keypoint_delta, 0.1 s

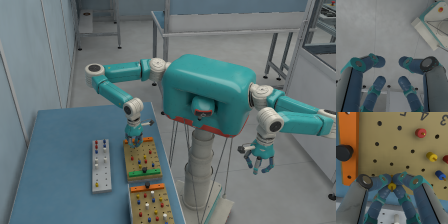R -127 970 1144, 0 100 0, -38 0 -93, 8, tips 0 -11 123, 10 0 123, 0 11 123, -11 0 123. L 358 802 833, 0 100 -1, -89 0 46, 32, tips 0 22 123, 22 0 123, 0 -23 124, -23 0 123. Base. Camera 1045, 2 56 83, 100 -4 0

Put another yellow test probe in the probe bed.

R543501511498499492504499507t500504498i494500497m500495497r506500497 L500500500496500502504500498t500500500i500500500m500500500r500500500 B500500500
